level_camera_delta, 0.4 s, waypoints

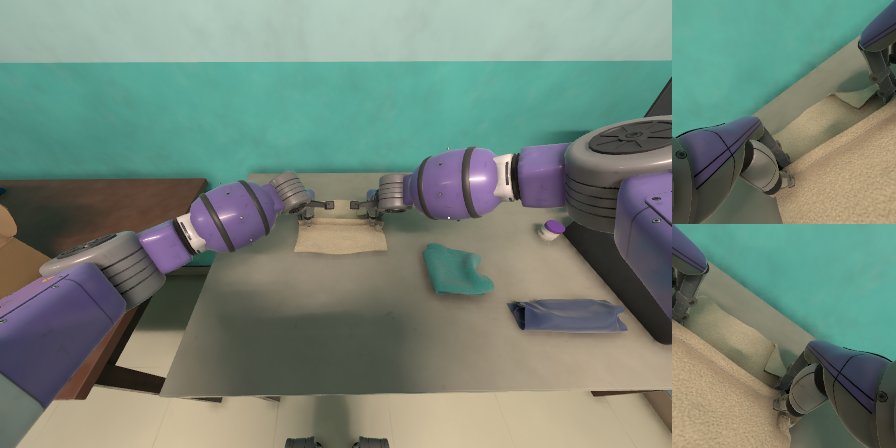R 106 496 454, 0 100 1, 0 -1 100, 1, tips 15 35 125, 22 51 126, 4 50 125, -12 47 122. L -80 496 453, 0 100 1, 0 1 -100, 1, tips 15 -34 125, 21 -50 126, 4 -50 126, -12 -47 122. Base. Head 0 49. Camera 518, 0 75 66, 100 0 0

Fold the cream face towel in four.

R501475499500500500499t504533486i497482492m500492496r500501500 L500475500501500500499t504469487i498519491m501510495r500499500 B500500500
